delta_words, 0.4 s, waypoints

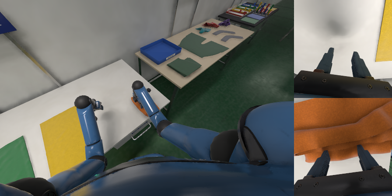R -64 737 457, -1 100 1, 62 2 -79, 70. L -358 664 369, -11 93 35, -98 -4 -22, 46. Base. Head -12 55. Camera 1596, 0 82 57, 100 0 0

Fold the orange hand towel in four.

R right 21 up 43 away 9 tipaway 5 tipleft 4 close 9 L right 0 B500500500
